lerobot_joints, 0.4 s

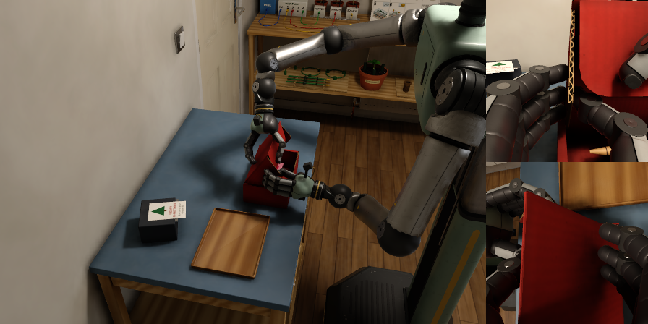R joints 69 23 -78 77 -65 12 142, 548 45 155, -14 61 -78, 99 3 -16, 63, tips 0 -43 145, 23 38 147, 0 38 146, -23 42 147. L joints 16 27 -86 92 77 -7 113, 528 92 124, 99 -9 10, -8 -99 -6, 0, tips 0 9 144, 23 -6 145, 0 -6 146, -23 -5 146. Torso joints 856. Base. Camera 363 1121 977, 19 -77 -61, -97 -23 -1
{"right_j1.pos": 69.5, "right_j2.pos": 22.7, "right_j3.pos": -78.3, "right_j4.pos": 77.1, "right_j5.pos": -65.1, "right_j6.pos": 11.8, "right_j7.pos": 142.3, "right_grip.pos": 50, "right_thumb_x.pos": 0.0, "right_thumb_y.pos": -42.7, "right_thumb_z.pos": 145.0, "right_index_x.pos": 23.0, "right_index_y.pos": 38.4, "right_index_z.pos": 146.6, "right_middle_x.pos": 0.0, "right_middle_y.pos": 38.2, "right_middle_z.pos": 146.4, "right_ring_x.pos": -23.0, "right_ring_y.pos": 41.7, "right_ring_z.pos": 146.5, "left_j1.pos": 15.5, "left_j2.pos": 26.7, "left_j3.pos": -85.8, "left_j4.pos": 91.8, "left_j5.pos": 77.3, "left_j6.pos": -6.5, "left_j7.pos": 112.9, "left_grip.pos": 0, "left_thumb_x.pos": 0.0, "left_thumb_y.pos": 8.8, "left_thumb_z.pos": 144.2, "left_index_x.pos": 23.0, "left_index_y.pos": -6.4, "left_index_z.pos": 145.3, "left_middle_x.pos": 0.0, "left_middle_y.pos": -5.9, "left_middle_z.pos": 145.6, "left_ring_x.pos": -23.0, "left_ring_y.pos": -5.1, "left_ring_z.pos": 146.2, "t1.pos": 856.1, "forward.pos": 0.0, "left.pos": 0.0, "turn_left.pos": 0.0}

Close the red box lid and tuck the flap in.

{"right_j1.pos": 69.3, "right_j2.pos": 22.9, "right_j3.pos": -78.3, "right_j4.pos": 77.2, "right_j5.pos": -64.8, "right_j6.pos": 11.5, "right_j7.pos": 142.2, "right_grip.pos": 45, "right_thumb_x.pos": 0.0, "right_thumb_y.pos": -38.9, "right_thumb_z.pos": 145.2, "right_index_x.pos": 23.0, "right_index_y.pos": 35.3, "right_index_z.pos": 146.6, "right_middle_x.pos": 0.0, "right_middle_y.pos": 35.8, "right_middle_z.pos": 146.4, "right_ring_x.pos": -23.0, "right_ring_y.pos": 36.0, "right_ring_z.pos": 146.7, "left_j1.pos": 15.5, "left_j2.pos": 26.7, "left_j3.pos": -85.9, "left_j4.pos": 91.7, "left_j5.pos": 77.3, "left_j6.pos": -6.3, "left_j7.pos": 112.9, "left_grip.pos": 0, "left_thumb_x.pos": 0.0, "left_thumb_y.pos": -15.2, "left_thumb_z.pos": 129.2, "left_index_x.pos": 23.0, "left_index_y.pos": 9.2, "left_index_z.pos": 137.0, "left_middle_x.pos": 0.0, "left_middle_y.pos": 4.7, "left_middle_z.pos": 140.9, "left_ring_x.pos": -23.0, "left_ring_y.pos": 6.0, "left_ring_z.pos": 140.7, "t1.pos": 856.1, "forward.pos": 0.0, "left.pos": 0.0, "turn_left.pos": 0.0}
